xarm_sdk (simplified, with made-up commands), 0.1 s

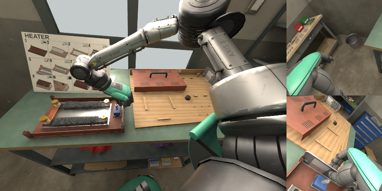R 426 -177 87, 1 -3 -100, -45 -89 2, 7, tips 15 36 125, 23 59 125, 6 57 125, -10 43 56, -22 42 51. L 378 424 166, -1 0 -100, -85 -52 1, 96, tips 15 12 123, 21 -106 124, 4 -106 125, -13 -107 122, -28 -104 102. Base. Head -35 37. Camera 140 -50 446, 55 -46 -70, -57 -82 9
right.set_servo_cartesian([425.9, -177.4, 87.1, 179.0, -1.2, -26.6])
right.set_gripper_position(60)
right.move_thumb(14.9, 36.1, 124.5)
right.move_index(23.5, 58.8, 125.3)
right.move_middle(6.4, 56.9, 125.2)
right.move_ring(-10.2, 42.9, 55.9)
right.move_little(-21.8, 41.7, 50.9)
left.set_servo_cartesian([377.5, 423.8, 166.2, 179.6, 0.6, -58.4])
left.set_gripper_position(850)
left.move_thumb(15.0, 12.0, 123.1)
left.move_index(21.1, -105.7, 124.2)
left.move_middle(4.0, -106.2, 125.3)
left.move_ring(-12.5, -106.9, 121.6)
left.move_little(-28.1, -104.4, 102.2)
base.move(0.0, 0.0, 0.0)
head.move(-35.2, 36.8)

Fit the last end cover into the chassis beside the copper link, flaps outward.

right.set_servo_cartesian([425.8, -177.5, 87.1, 179.0, -1.1, -26.6])
right.set_gripper_position(123)
right.move_thumb(15.0, 32.2, 124.5)
right.move_index(23.5, 61.2, 125.3)
right.move_middle(6.5, 61.5, 125.3)
right.move_ring(-10.2, 41.4, 60.0)
right.move_little(-21.3, 40.1, 54.0)
left.set_servo_cartesian([377.6, 424.0, 166.1, 179.6, 0.6, -58.4])
